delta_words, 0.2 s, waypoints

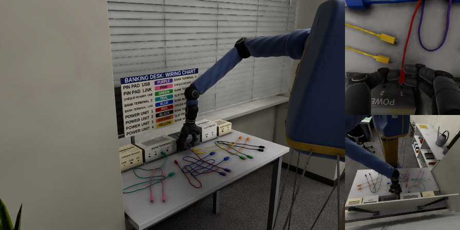R 77 696 1566, -11 99 10, -77 -2 -63, 5, tips 0 -16 158, 15 10 158, -15 14 159. Camera 721, -1 29 96, 100 2 0

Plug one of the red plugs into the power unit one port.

R left 2 away 2 tipaway 0 close 5t500512492i500491495m500488494
